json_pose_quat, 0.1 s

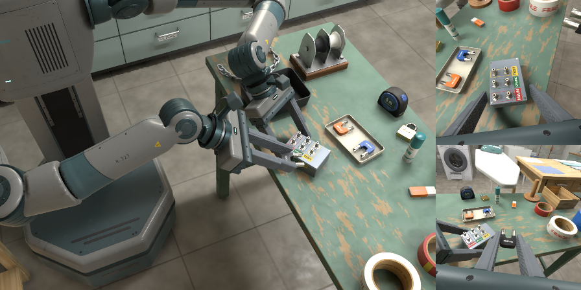R 539 446 145, 27 79 -55, 95 -32 0, 34. L 447 535 25, 54 31 -78, 49 -87 0, 94. Camera 979 105 905, -56 23 -80, 38 92 0
{"right": {"position": [0.539, 0.446, 0.145], "rotation": [0.278, -0.715, -0.512, -0.386], "gripper": 0.034}, "left": {"position": [0.447, 0.535, 0.025], "rotation": [0.085, -0.913, -0.240, -0.318], "gripper": 0.094}}

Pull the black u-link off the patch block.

{"right": {"position": [0.539, 0.446, 0.146], "gripper": 0.000}, "left": {"position": [0.447, 0.535, 0.033]}}
